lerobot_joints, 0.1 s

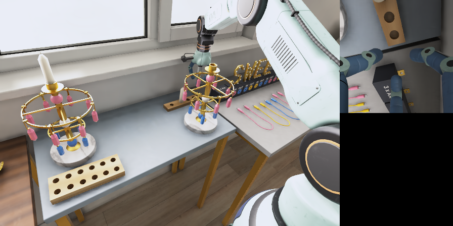R joints 21 52 60 1 58 24, 601 -243 129, 3 -5 -100, 71 -70 6, 44, tips 0 -30 147, 26 15 147, -26 15 147. Torso joints 270. Base. Camera -16 363 574, 63 -46 -62, -54 -84 7
{"j1.pos": 20.8, "j2.pos": 51.6, "j3.pos": 59.6, "j4.pos": 1.3, "j5.pos": 58.5, "j6.pos": 23.5, "grip.pos": 31, "thumb_x.pos": 0.0, "thumb_y.pos": -29.8, "thumb_z.pos": 146.5, "index_x.pos": 25.6, "index_y.pos": 14.7, "index_z.pos": 146.8, "middle_x.pos": -26.0, "middle_y.pos": 15.0, "middle_z.pos": 146.6, "t1.pos": 269.9, "forward.pos": 0.0, "left.pos": 0.0, "turn_left.pos": 0.0}

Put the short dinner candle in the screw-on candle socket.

{"j1.pos": 17.8, "j2.pos": 49.7, "j3.pos": 63.7, "j4.pos": 0.2, "j5.pos": 56.3, "j6.pos": 27.0, "grip.pos": 31, "thumb_x.pos": 0.0, "thumb_y.pos": -29.6, "thumb_z.pos": 146.4, "index_x.pos": 26.5, "index_y.pos": 15.1, "index_z.pos": 146.7, "middle_x.pos": -26.4, "middle_y.pos": 14.6, "middle_z.pos": 146.6, "t1.pos": 270.0, "forward.pos": 0.0, "left.pos": 0.0, "turn_left.pos": 0.0}
